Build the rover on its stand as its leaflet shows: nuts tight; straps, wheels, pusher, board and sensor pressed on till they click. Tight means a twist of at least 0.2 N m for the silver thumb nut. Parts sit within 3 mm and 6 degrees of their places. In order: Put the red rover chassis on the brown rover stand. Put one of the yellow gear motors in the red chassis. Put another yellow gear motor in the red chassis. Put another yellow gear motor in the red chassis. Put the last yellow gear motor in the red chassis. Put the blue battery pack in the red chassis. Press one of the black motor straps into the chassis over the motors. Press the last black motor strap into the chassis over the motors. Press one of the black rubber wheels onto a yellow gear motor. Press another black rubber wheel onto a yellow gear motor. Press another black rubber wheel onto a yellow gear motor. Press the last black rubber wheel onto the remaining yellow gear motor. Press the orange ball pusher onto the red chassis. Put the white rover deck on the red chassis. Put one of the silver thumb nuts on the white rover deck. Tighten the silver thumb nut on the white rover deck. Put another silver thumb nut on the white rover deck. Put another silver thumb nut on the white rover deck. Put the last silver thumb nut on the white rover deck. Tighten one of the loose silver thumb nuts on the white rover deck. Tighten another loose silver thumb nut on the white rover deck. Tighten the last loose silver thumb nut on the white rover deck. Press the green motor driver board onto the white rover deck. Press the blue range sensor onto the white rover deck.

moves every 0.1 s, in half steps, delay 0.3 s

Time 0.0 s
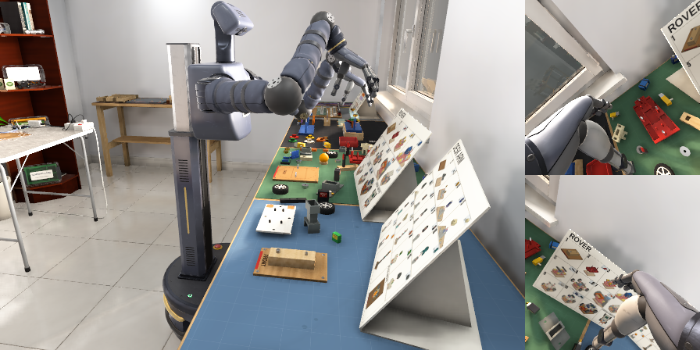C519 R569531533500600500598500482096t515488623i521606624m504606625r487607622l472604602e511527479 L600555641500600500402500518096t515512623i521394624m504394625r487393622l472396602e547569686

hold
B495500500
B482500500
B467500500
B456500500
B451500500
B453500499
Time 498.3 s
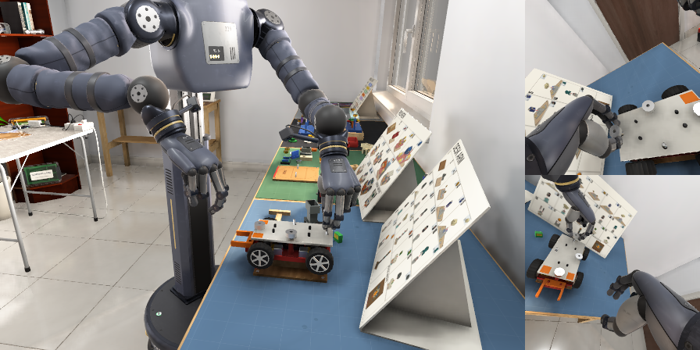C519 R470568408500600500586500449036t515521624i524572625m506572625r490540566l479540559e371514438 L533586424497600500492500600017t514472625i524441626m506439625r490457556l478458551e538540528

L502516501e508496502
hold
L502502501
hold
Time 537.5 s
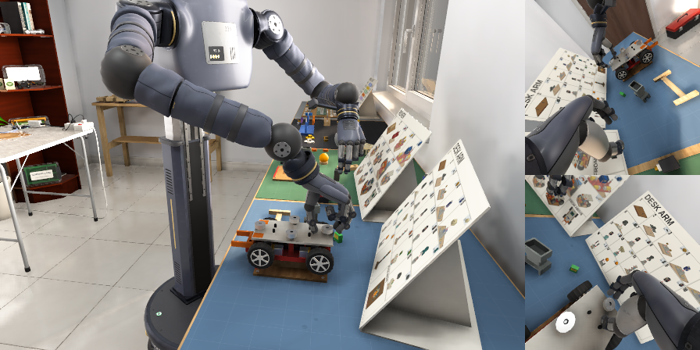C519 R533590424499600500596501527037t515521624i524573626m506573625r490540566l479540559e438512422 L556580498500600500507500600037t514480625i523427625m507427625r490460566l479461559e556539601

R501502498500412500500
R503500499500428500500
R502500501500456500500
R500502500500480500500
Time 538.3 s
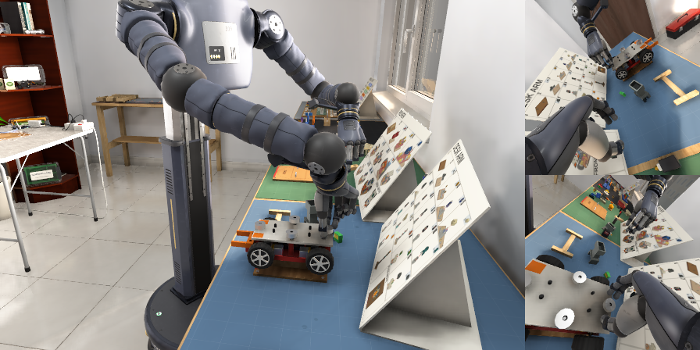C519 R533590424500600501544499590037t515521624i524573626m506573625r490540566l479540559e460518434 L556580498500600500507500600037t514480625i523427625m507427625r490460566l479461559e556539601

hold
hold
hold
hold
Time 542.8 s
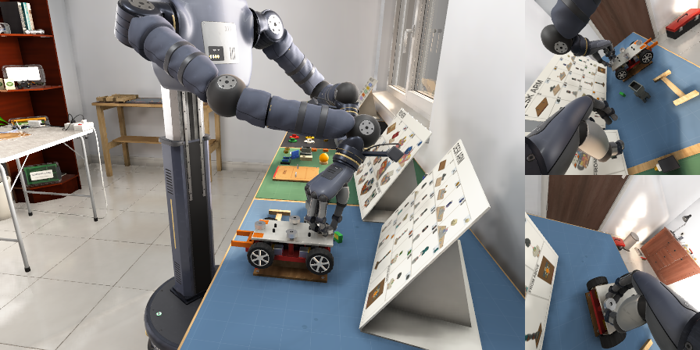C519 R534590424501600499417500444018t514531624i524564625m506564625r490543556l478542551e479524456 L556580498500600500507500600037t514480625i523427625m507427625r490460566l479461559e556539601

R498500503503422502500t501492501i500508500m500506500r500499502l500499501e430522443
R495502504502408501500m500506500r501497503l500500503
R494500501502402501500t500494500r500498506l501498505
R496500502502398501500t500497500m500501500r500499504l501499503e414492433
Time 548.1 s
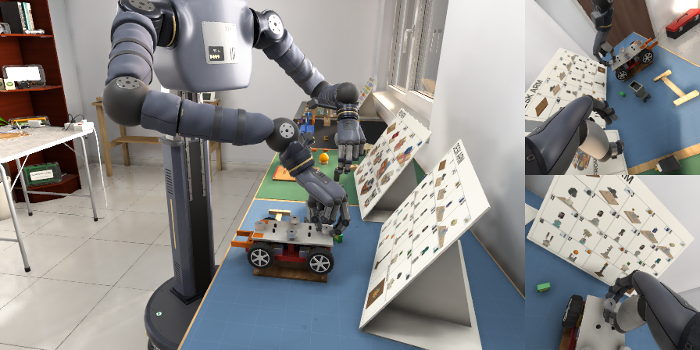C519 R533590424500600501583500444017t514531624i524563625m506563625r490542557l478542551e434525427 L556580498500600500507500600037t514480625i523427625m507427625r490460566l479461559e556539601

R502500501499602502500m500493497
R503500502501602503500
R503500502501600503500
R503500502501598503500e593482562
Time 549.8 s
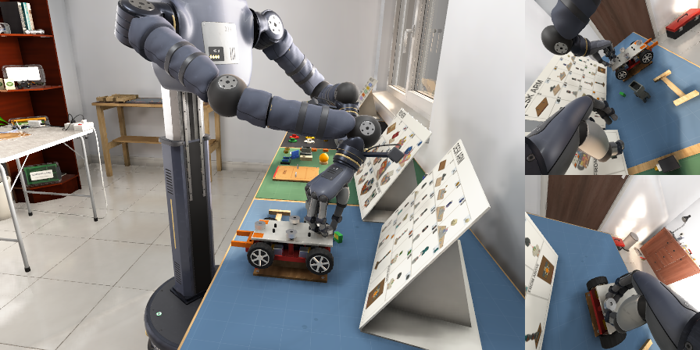C519 R534590424500600499417500444017t514532623i524563625m506564625r490543556l478542551e479524457 L556580498500600500507500600037t514480625i523427625m507427625r490460566l479461559e556540601

Rt502508498i499495499m500496499e501492498
R502500501503496499500t499500500i500500501m500500501
R502498501503490499500t500498500i500501500m500502500e492496486
R502496501502480501500t500497500i500502500m500502500
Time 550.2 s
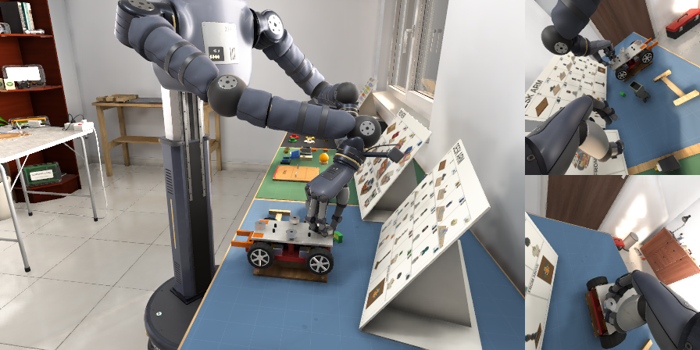C519 R533590424500600499417500444017t514532623i524563625m506563625r490543556l478542551e479524457 L556580498500600500507500600037t514480625i523427625m507427625r490460566l479461559e556540601

R501496503502450501500t501496500i500504499m500503499
R498500503502422501500t500493500i500508499m500506499r500499502l500499501
R496500502502406501500t501494500m500506499r500497503l501497503
R496502502502400501500t501495500i500504500r500498506l500499504
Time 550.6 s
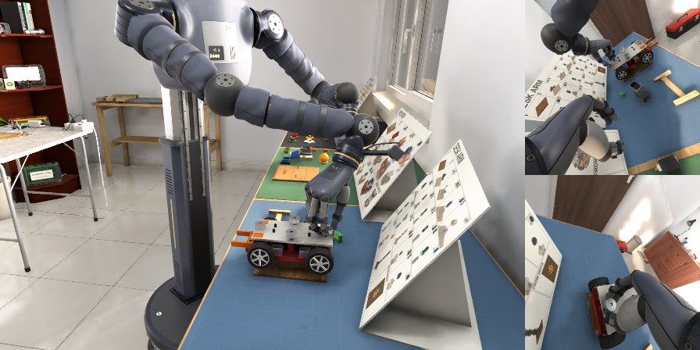C519 R534590424500600500425500434023t514529624i524566626m506567626r490543556l478542551e473525451 L556580498500600500507500600037t514480625i523427625m507427625r490460566l479461559e556539601

R496502502500398500500t501497501m500501501r500499504l500499503e415490432
R497500501500398500500r500500503l500501504
R497498501503398499500r500500502l501499504
R497500501503398499500r500500502l501499504e424470451
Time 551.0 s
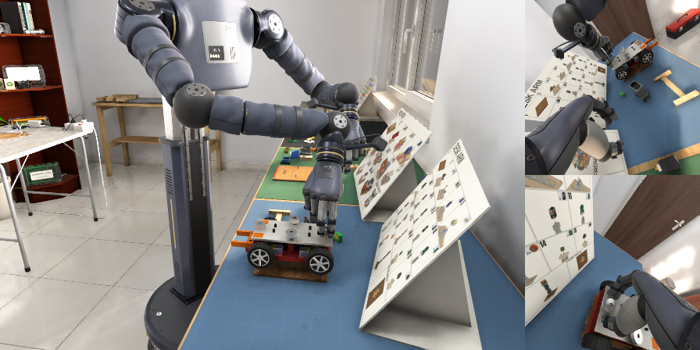C519 R534590424500600500477500403035t515523624i524573625m506573625r490540559l478540554e460528441 L556580498500600500507500600037t514480625i523427625m507427625r490460566l479461559e556539601

R498500499501398498500r500500502
R499498497501400498500r500500502e446456462
R499498497503408499500r500500502
R501498498503420499500
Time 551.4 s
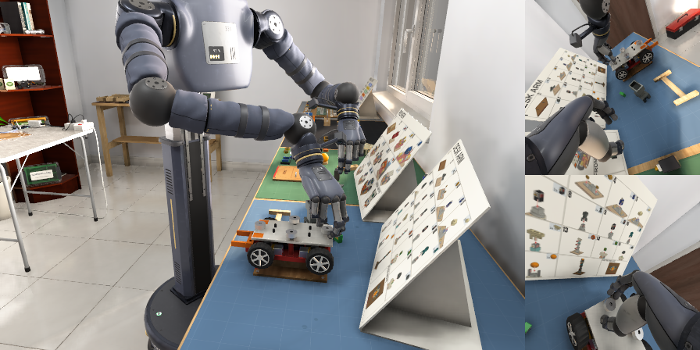C519 R533590425499600500552500415037t515521625i524573625m506573626r490540563l479539558e443523429 L556580498500600500507500600037t514480625i523427625m507427625r490460566l479461559e556539601

R501498498503428499500
R503498495501438498500
R504496493501448498500
R503496495501452498500
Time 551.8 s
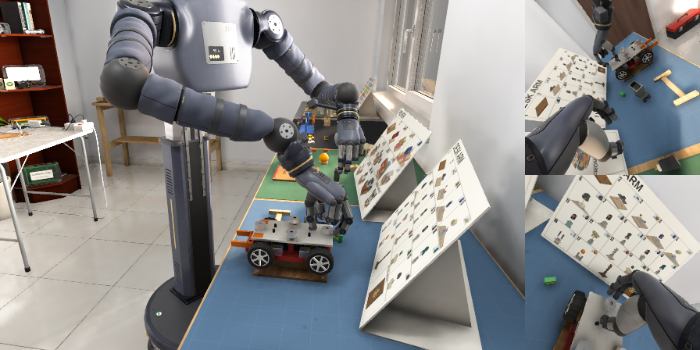C519 R532590425499600500595501468037t515521625i524573625m506573626r490540565l479539560e435514422 L556580498500600500507500600037t514480625i523427625m507427625r490460566l479461559e556539601

R502496497501450498500
R501500498500444500500e509534515
R503500499500436500500e521554527
R502500501500432500500e536556534
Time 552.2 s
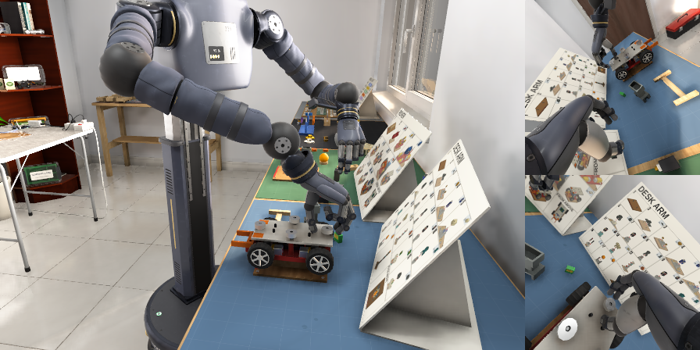C519 R533590424499600500599501510037t515521625i524573625m506573626r490540566l479539560e437508421 L556580498500600500507500600037t514480625i523427625m507427625r490460566l479461559e556539601

R500500500500422500500
R501502498500412500500
R503500499500426500500
R502502501500454500500
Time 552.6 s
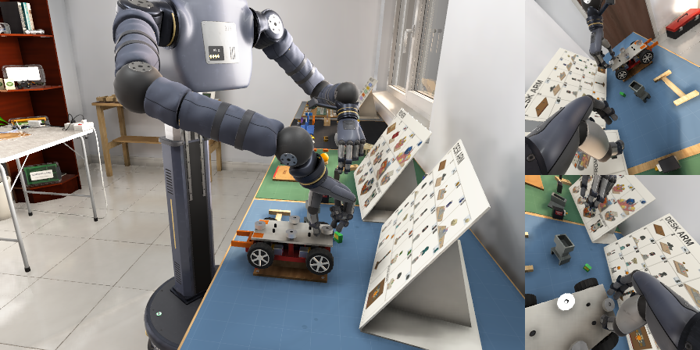C519 R533590424500600500584500554037t515521625i524573625m506573626r490540566l479539560e441518426 L556580498500600500507500600037t514480625i523427625m507427625r490460566l479461559e556539601

R500502500499478502500
hold
hold
hold
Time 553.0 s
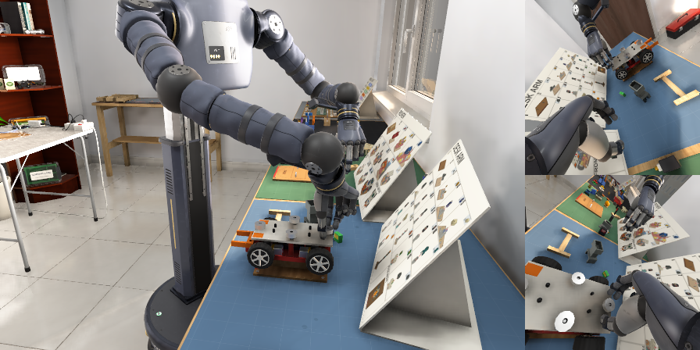C519 R533590424500600501547499588037t515521625i524573625m506573626r490540566l479539560e458518434 L556580498500600500507500600037t514480625i523427625m507427625r490460566l479461559e556539601

hold
hold
hold
hold
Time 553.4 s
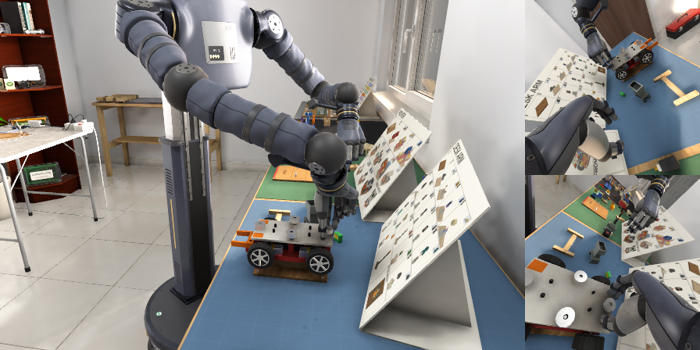C519 R533590424500600500544500590037t515521625i524573625m506573626r490540566l479539560e460518435 L556580498500600500507500600037t514480625i523427625m507427625r490460566l479461559e556539601

hold
Rt500509500i500492500m501491500
Rt500505499i500499500m500498499
R500500500498502499500t501515497i499494499m500493498r500501499l500501498
Rt500505500i500495500m500494500r500500501l500501500
R498500499501506498500t499501501i500496501m500496501r500500501l500500501
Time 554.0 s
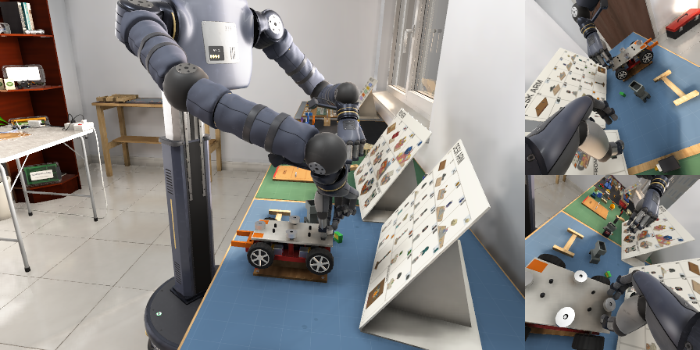C519 R533590424500600500544500590029t515525625i524569625m506568626r490540566l479539560e460518435 L556580498500600500507500600037t514480625i523427625m507427625r490460566l479461559e556539601

R499498502501514498500t500499500i501500500m500501500
R498500499500532500500t501514495i499495498m500496497r500500498l500500499
R498502499500550500500t503525490i498490496m500490495r500500497l501500497
R497500501500568500500t503521492r500500497
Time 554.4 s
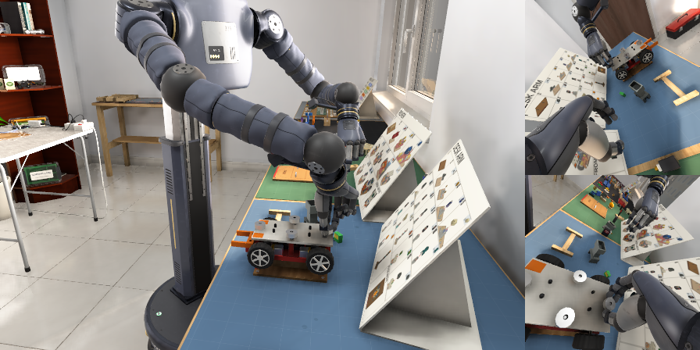C519 R533590424500600500546500589020t515530624i524566626m506564626r490540566l479539559e459518434 L556580498500600500507500600037t514480625i523427625m507427625r490460566l479461559e556539601

R498498503500582500500i499490497r500500497l501501497
R498500503500580500500t504523491i498487496m499490496r500500497
R500500504501570498500t505525489i498486495m499489495r500500497l500500498
R501500503501564498500t505524490r500500497l500500498
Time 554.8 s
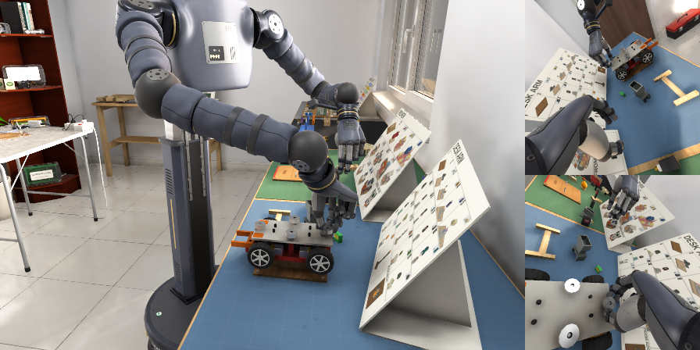C519 R533590423500600499575501567016t514533623i523566625m506563624r490540564l479539557e445520428 L556580498500600500507500600037t514480625i523427625m507427625r490460566l479461559e556539601

R501498503500562500500t505526490i498485496m500488496l500500498
R501498503500562500500m500489496r500501497l500501498
R502500504500562500500
R502500504500568500500t505522492i498487496m500491497l500501498
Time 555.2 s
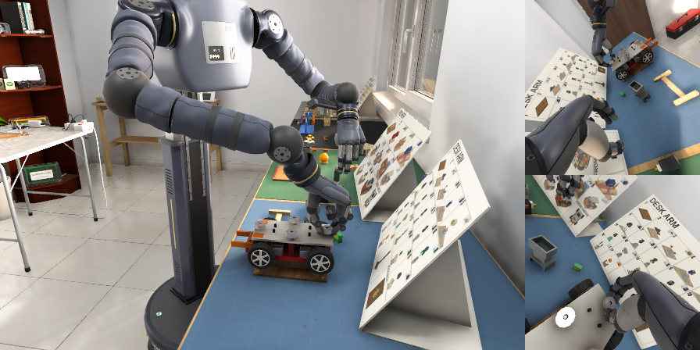C519 R532591424500600500599500512016t514533623i523565625m506562623r490540560l479540554e433519424 L556580498500600500507500600037t514480625i523427625m507427625r490460566l479461559e556539601

R502500504500580500500t505520493i498489496m500492497r500501499
R503500502499590502500t505517494i499490497m500494498
R503500502499596502500t504516495i499491498r499501499l500501499
R505500503497598501500i499492498m500495498r499501499
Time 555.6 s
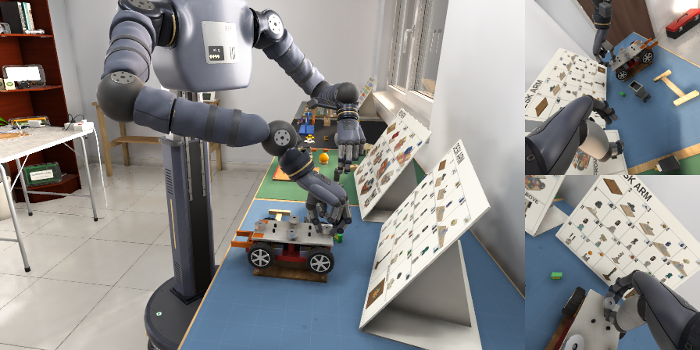C519 R532590424500600501593500463016t514533623i523565625m506562624r490541557l478541552e432525427 L556580498500600500507500600037t514480625i523427625m507427625r490460566l479461559e556539601

R506500501497600501500t504516495e576532549
R506500501499602502500t505516495i499493498r500501499
R506500499499602502500m500496499
R506500499501600503500t505516495i499494498
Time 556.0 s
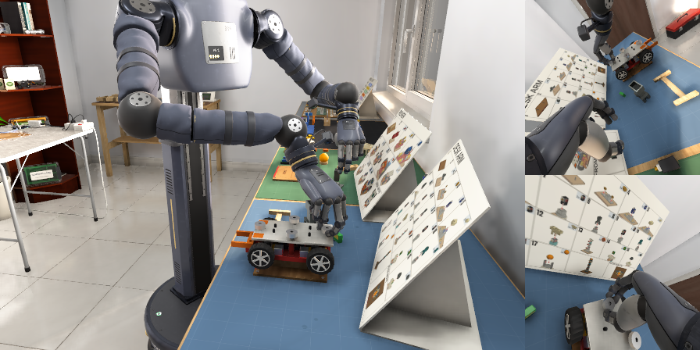C519 R533590425500600500546500411017t514532624i524564625m506562624r490542556l478542551e443534436 L556580498500600500507500600037t514480625i523427625m507427625r490460566l479461559e556539601

R506500499501600503500t506516495e596488561
R504500500499598502500
R504500500499590502500m500495498e589456545
R504500500501582503500t506516495i499493498e588434536
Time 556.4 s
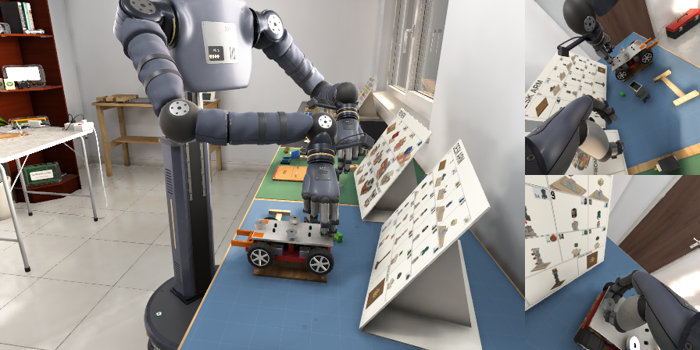C519 R533590424501600501472501404017t514532624i524564625m506563625r490543556l478542551e462535449 L556580498500600500507500600037t514480625i523427625m507427625r490460566l479461559e556539601

R504498498501558503500t506516494i498491497m500494497
R502498497502526501500t506517494
Rt506517494i498490497m500493497
R501498498500500500500t506519494i499488497m499491497
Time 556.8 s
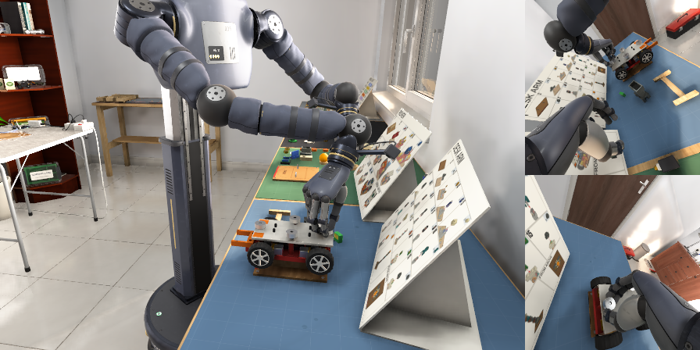C519 R533590425500600500424500435017t514532624i524565625m506563625r490543556l478542551e475528456 L556580499500600500507500600037t514480625i523427625m507427625r490460566l479461559e556539601

Rt506520492i499488496
Ri498487496
Rt506518493i498488496
Rm501492497
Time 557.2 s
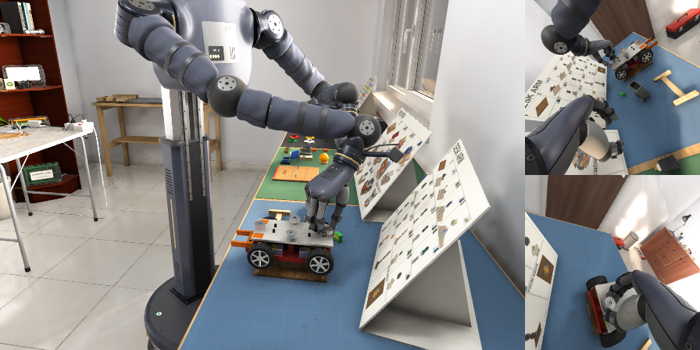C519 R533590424500600500417500445016t515533623i524566625m506563625r490543556l478542551e479525458 L556580498500600500507500600037t514480625i523427625m507427625r490460566l479461559e556539601

hold
hold
R503500499
hold
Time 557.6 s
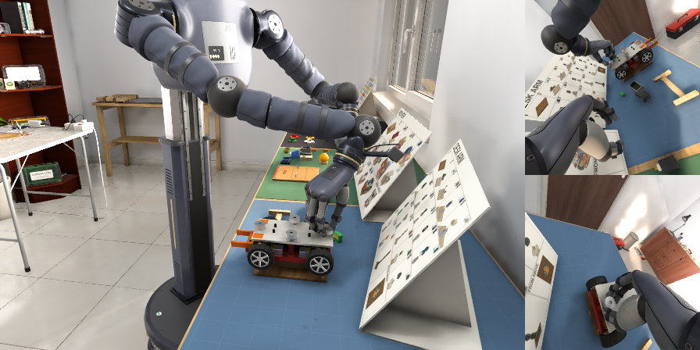C519 R533590424500600500417500445016t516534623i524566625m506563625r490543556l478542551e479525458 L556580498500600500507500600037t514480625i523427625m507427625r490460566l479461559e556539601

hold
R503500499502498501500t503511496i499492498m500495498e501492494
R503500499502496501500t501503500i500498500m500499500e499492490
R503496499502490501500t500499500i500501500m500501500e491498488
R503494499500480500500t500498500i500502500m500502500
R501496498500450500500t500497500i500503500m500503500e457506452
